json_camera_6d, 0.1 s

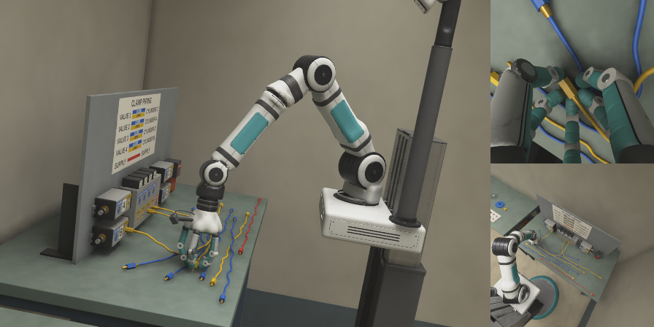R -135 274 1409, -19 98 3, 26 2 97, 24, tips 0 -30 146, 19 -6 146, 9 11 147, -9 13 146, -19 -6 147. Base. Camera 565, 15 -97 -19
{"arm": {"position": [-0.135, 0.274, 1.409], "rotation": [-0.947, -0.193, 0.258, 0.259, 0.020, 0.966], "gripper": 0.024, "thumb": [0.000, -0.030, 0.146], "index": [0.019, -0.006, 0.146], "middle": [0.009, 0.011, 0.147], "ring": [-0.009, 0.013, 0.146], "little": [-0.019, -0.006, 0.147]}, "base": [0.000, 0.000, 0.000]}

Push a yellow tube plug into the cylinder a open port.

{"arm": {"position": [-0.134, 0.272, 1.411], "rotation": [-0.946, -0.196, 0.258, 0.227, 0.164, 0.960], "gripper": 0.023, "thumb": [0.000, -0.030, 0.146], "index": [0.014, -0.005, 0.146], "middle": [0.008, 0.012, 0.147], "ring": [-0.009, 0.013, 0.147], "little": [-0.014, -0.005, 0.147]}, "base": [0.000, 0.000, 0.000]}
